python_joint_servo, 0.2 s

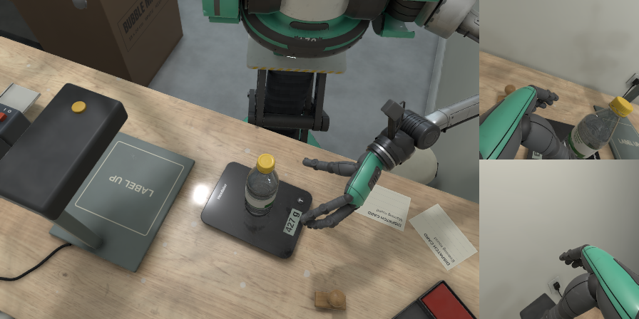R joints 55 102 9 129 61 -93 114, 399 -409 481, 88 0 -47, 16 -94 30, 96, tips 15 -12 123, 21 106 124, 4 106 125, -13 107 122, -28 104 102. L joints 93 58 -88 121 -119 25 -81, 501 -7 157, -4 -87 -49, -100 4 1, 96, tips 15 13 123, 21 -106 124, 4 -107 125, -13 -107 122, -28 -101 104. Torso joints 227. Camera 761 -129 752, -47 -2 -88, -6 100 1
right.servo_j([0.962, 1.773, 0.166, 2.260, 1.059, -1.627, 1.991])
right.gripper.move(0.096)
right.move_thumb(0.015, -0.012, 0.123)
right.move_index(0.021, 0.106, 0.124)
right.move_middle(0.004, 0.106, 0.125)
right.move_ring(-0.013, 0.107, 0.122)
right.move_little(-0.028, 0.104, 0.102)
left.servo_j([1.619, 1.013, -1.533, 2.114, -2.073, 0.442, -1.420])
left.gripper.move(0.096)
left.move_thumb(0.015, 0.013, 0.123)
left.move_index(0.021, -0.106, 0.124)
left.move_middle(0.004, -0.107, 0.125)
left.move_ring(-0.013, -0.107, 0.122)
left.move_little(-0.028, -0.101, 0.104)
torso.move(0.227)

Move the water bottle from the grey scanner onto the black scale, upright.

right.servo_j([0.961, 1.774, 0.166, 2.260, 1.059, -1.627, 1.991])
left.servo_j([1.637, 1.036, -1.538, 2.117, -2.010, 0.433, -1.466])
left.move_thumb(0.015, 0.012, 0.123)
left.move_little(-0.029, -0.104, 0.102)
